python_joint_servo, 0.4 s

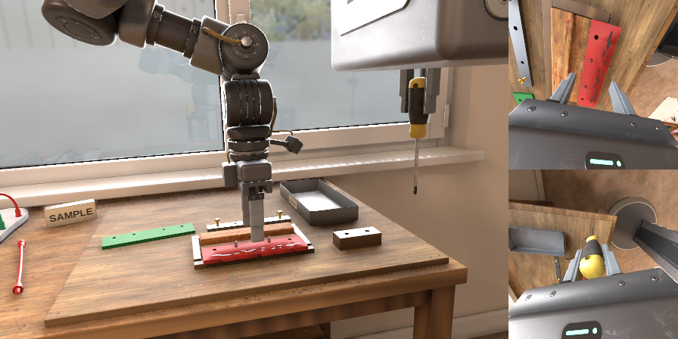R joints 114 6 -112 118 -62 13 -97, 416 -52 997, 0 0 -100, -89 -46 0, 33. L joints 81 36 -111 120 -70 -19 90, 398 239 810, 1 0 -100, -99 -14 -1, 62. Torso joints 751. Camera -193 266 1048, 97 -6 -23, -7 -100 -5
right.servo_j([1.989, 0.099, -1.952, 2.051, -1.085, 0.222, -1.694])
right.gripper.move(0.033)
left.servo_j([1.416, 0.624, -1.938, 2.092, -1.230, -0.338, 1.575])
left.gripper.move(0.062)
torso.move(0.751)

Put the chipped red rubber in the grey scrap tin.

right.servo_j([1.990, 0.099, -1.951, 2.053, -1.085, 0.221, -1.692])
right.gripper.move(0.001)
left.servo_j([1.344, 0.615, -1.950, 2.022, -1.184, -0.386, 1.508])
